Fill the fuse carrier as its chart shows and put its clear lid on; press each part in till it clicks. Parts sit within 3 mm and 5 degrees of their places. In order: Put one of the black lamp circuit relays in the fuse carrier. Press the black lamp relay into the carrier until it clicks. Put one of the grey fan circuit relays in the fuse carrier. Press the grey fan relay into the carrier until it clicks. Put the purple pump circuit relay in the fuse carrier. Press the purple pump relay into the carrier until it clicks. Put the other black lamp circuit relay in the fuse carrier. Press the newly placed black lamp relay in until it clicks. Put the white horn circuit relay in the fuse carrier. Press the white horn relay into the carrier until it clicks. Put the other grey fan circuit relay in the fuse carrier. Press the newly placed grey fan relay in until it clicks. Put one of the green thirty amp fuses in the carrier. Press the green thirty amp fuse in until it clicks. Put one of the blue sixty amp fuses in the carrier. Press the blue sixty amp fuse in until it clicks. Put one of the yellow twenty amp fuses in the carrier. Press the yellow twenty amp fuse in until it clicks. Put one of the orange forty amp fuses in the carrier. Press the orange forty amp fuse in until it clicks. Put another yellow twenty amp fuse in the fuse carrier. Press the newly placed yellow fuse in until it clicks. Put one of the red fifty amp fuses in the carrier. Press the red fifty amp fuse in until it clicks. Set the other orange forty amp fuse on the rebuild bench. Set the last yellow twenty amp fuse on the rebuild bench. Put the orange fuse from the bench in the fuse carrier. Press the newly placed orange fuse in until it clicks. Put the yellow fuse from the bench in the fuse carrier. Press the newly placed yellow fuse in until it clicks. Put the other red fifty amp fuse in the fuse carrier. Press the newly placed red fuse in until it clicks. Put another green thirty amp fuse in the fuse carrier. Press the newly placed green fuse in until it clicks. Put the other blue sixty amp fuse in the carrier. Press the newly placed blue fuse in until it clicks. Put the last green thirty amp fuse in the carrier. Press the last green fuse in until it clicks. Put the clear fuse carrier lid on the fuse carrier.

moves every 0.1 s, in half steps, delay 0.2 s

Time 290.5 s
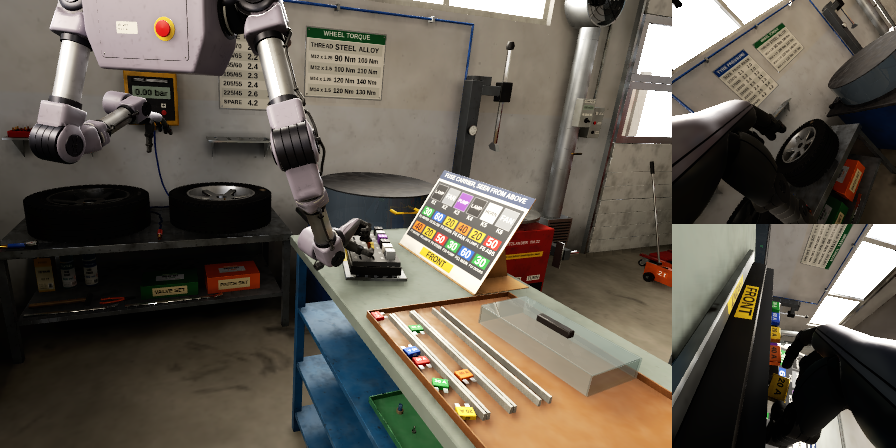C517 R534606549592535516496466594026t516520608i524577610m505543573r489540565l473538558e481528477 L344548630500588548476546415096t515512623i526395624m505394625r484394622l460398603e333537509

R508496469
R507502467
R504504475i500499500
R501508490
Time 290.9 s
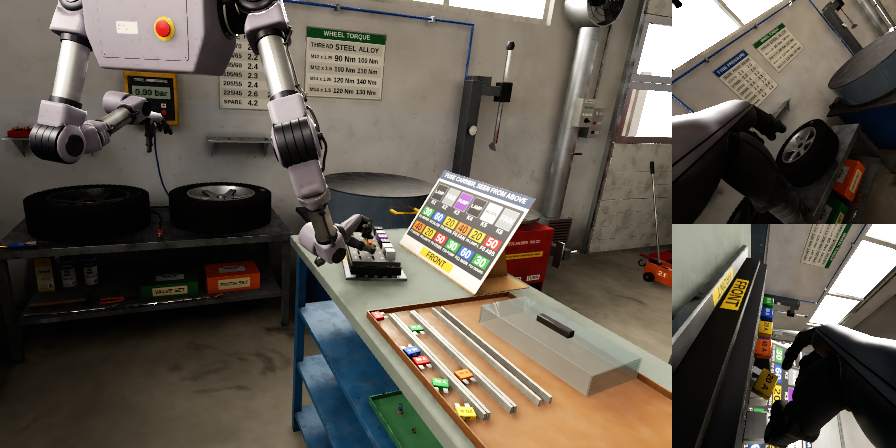C517 R535603546592535516497466594023t516520608i523573609m505543574r489540566l473537559e482525474 L344548630500588548476546415096t515512623i526395624m505394625r484394622l460398603e333537509

R499512496
R498516500
R498516500
R496516501
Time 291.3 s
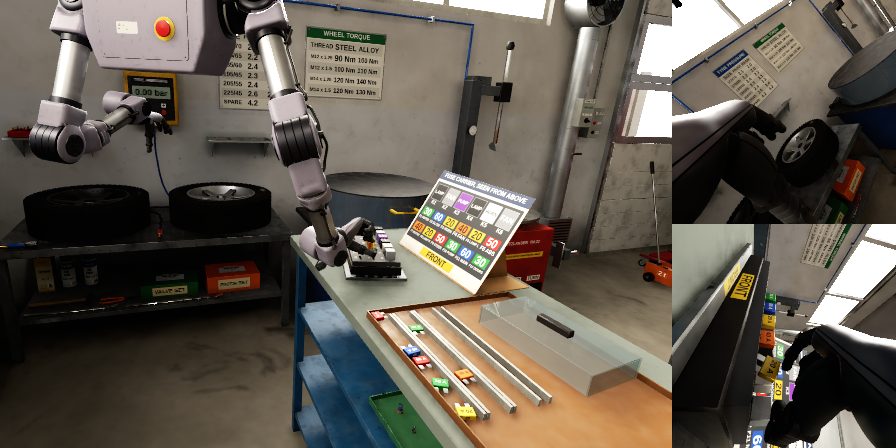C517 R535604543592535516496466594023t516521608i523572609m505543574r489540566l473537559e482525473 L344548630500588548476546415096t515512623i526395624m505394625r484394622l460398603e333537508

R494520499
R492522501i500499501
R492526501
R492524497
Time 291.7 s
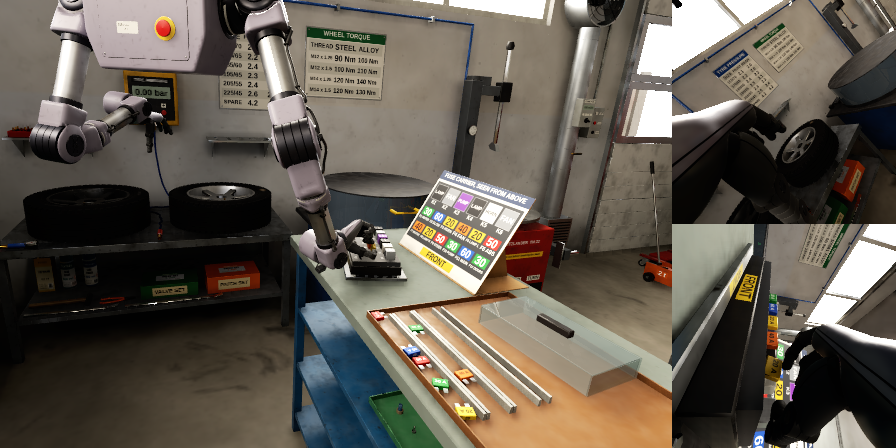C517 R535605543593534517496464593023t516521608i523573608m505543574r489540566l473537559e482526475 L344548630500588548476546415096t515512623i526395624m505394625r484394622l460398603e334537508

R496520488i500497502
R501516490
R501514494i499494501
R499514496
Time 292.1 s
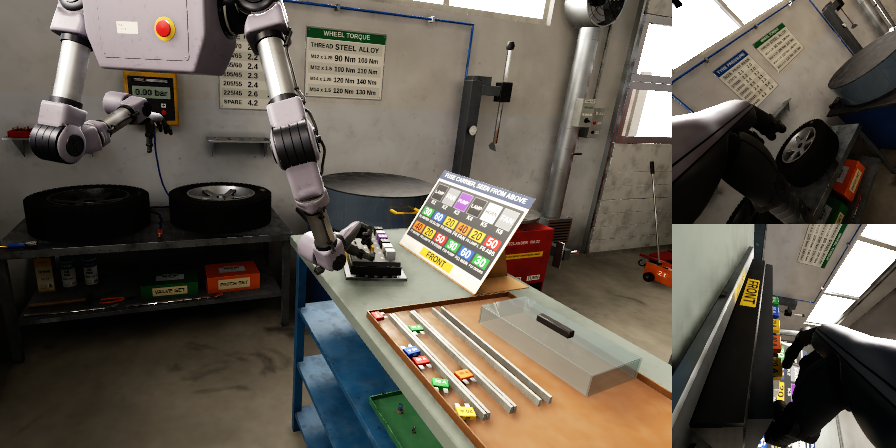C517 R534607544592534517496464593025t516520608i524576609m505543574r489540566l473537559e481527476 L344548630500588548476546415096t515512623i526395624m505394625r484394622l460398603e334537508

Ri499493500
Ri499493500
Ri499493500
R501512494i499492500
